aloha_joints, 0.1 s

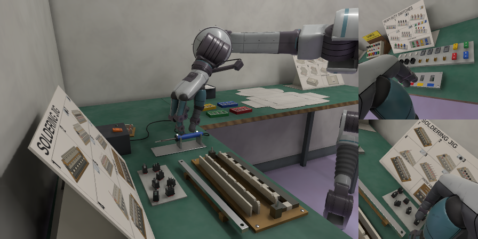R joints 96 92 -64 116 59 -57 49, 667 -556 927, 10 -3 -99, 96 -25 10, 11, tips 22 36 153, 23 80 154, 9 54 93. L joints 122 30 -75 113 58 -97 77, 718 -23 1033, 0 0 -100, -100 0 0, 119, tips 22 14 152, 30 -130 154, 6 -130 154. Torso joints 340. Camera 1232 -228 1174, -80 -50 -32, -52 85 -3
[2.136, 0.522, -1.306, 1.975, 1.013, -1.700, 1.339, 1.00, 0.022, 0.014, 0.152, 0.030, -0.130, 0.154, 0.006, -0.130, 0.154, 1.674, 1.600, -1.119, 2.025, 1.027, -0.993, 0.852, 0.09, 0.022, 0.036, 0.153, 0.023, 0.080, 0.154, 0.009, 0.054, 0.093, 0.340]

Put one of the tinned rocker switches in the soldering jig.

[2.136, 0.522, -1.305, 1.975, 1.014, -1.700, 1.339, 1.00, 0.022, 0.014, 0.152, 0.030, -0.130, 0.154, 0.006, -0.130, 0.154, 1.678, 1.562, -1.099, 2.010, 1.109, -1.057, 0.778, 0.09, 0.022, 0.036, 0.153, 0.023, 0.080, 0.154, 0.008, 0.054, 0.093, 0.340]
